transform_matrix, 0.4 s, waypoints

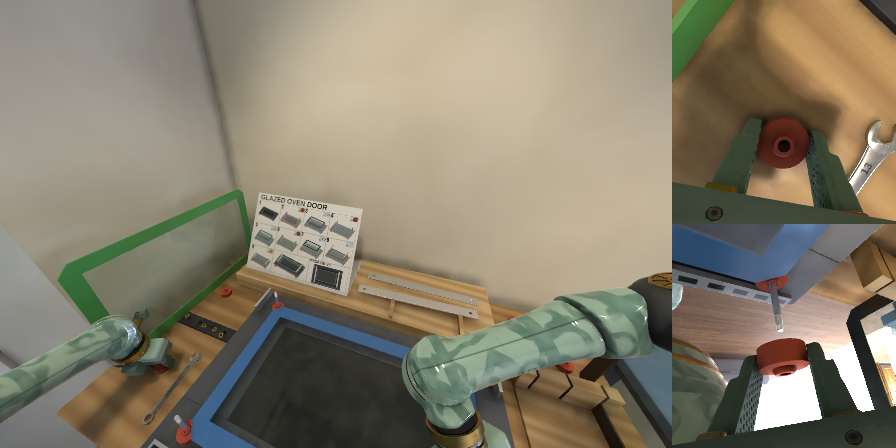R 178 -198 178, -66 -28 -69, 39 -92 0, 37. L 493 489 7, 24 3 -97, 10 -99 0, 37. Base. Head 0 30. Camera 147 0 658, 87 0 -50, 0 -100 0
right matrix: 0.640 0.392 -0.661 0.178 0.269 -0.920 -0.285 -0.198 -0.719 0.004 -0.695 0.178; gripper: 0.037
left matrix: 0.964 0.100 0.244 0.493 0.096 -0.995 0.026 0.489 0.246 -0.002 -0.969 0.007; gripper: 0.037
base: 0.000 0.000 0.000
head: 0.002 0.523

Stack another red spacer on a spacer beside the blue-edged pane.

right matrix: 0.640 0.392 -0.661 0.151 0.269 -0.920 -0.285 -0.207 -0.720 0.004 -0.694 0.163; gripper: 0.032
left matrix: 0.964 0.100 0.244 0.493 0.096 -0.995 0.028 0.489 0.246 -0.003 -0.969 0.007; gripper: 0.032
